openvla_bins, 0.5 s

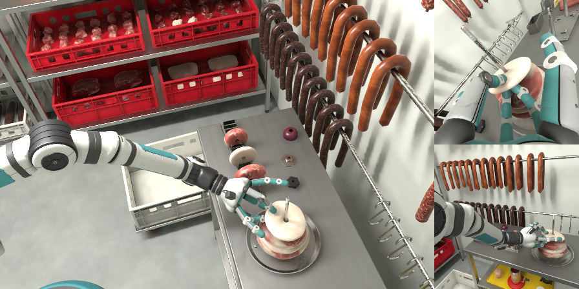R 152 191 1171, 88 45 -14, -15 55 82, 9, tips 0 -12 146, 89 -29 145, 7 11 145, -7 10 146, -89 -29 145. Base. Camera 1163, -6 -64 -77

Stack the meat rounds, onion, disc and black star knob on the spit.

123 126 130 130 127 129 18 128 108 142 128 128 128 134 143 138 122 146 139 128 128 128 128 128 128
